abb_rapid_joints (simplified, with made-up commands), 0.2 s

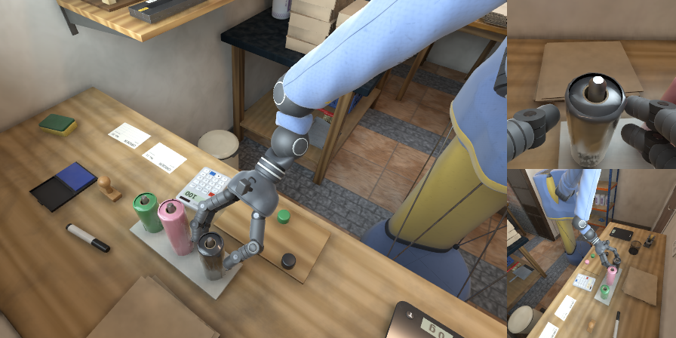R joints 135 24 117 120 56 -34 -120, 588 -830 1024, 73 -36 -58, -44 -90 1, 62, tips 0 -43 176, 15 41 177, -15 42 178. Torso joints 658. Base. Camera 817 -703 1572, -63 -16 -76, -28 96 4
MoveAbsJ [134.6,23.7,117.0,119.8,56.3,-33.9,-120.4], v10, fine, tool0;
g_MoveTo 61.9;
Set_thumb [0.0,-42.9,176.1];
Set_index [15.2,41.2,177.5];
Set_middle [-15.2,41.7,177.6];
Set_torso [657.7];
Set_base [0.0,0.0,0.0];

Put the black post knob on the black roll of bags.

MoveAbsJ [135.5,24.5,116.0,123.9,58.6,-35.4,-126.1], v200, fine, tool0;
g_MoveTo 62.3;
Set_thumb [0.0,-43.2,176.1];
Set_index [15.2,41.5,177.5];
Set_middle [-15.2,41.5,177.6];
